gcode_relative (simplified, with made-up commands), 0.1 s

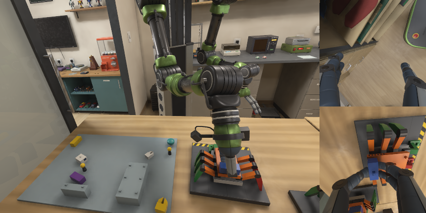R 650 -285 949, 5 18 -98, -79 60 7, 14, tips 0 -14 144, 12 17 146, -12 17 146. L 330 221 799, 42 0 -91, -91 0 -42, 126, tips 0 75 145, 12 -74 147, -12 -74 147. Base. Camera 841 -559 1312, -80 35 -48, 44 89 -8

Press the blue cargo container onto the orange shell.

T1 G91 G1 X0.0 Y0.2 Z-1.6 A0.0 B0.0 C0.0 S0.3
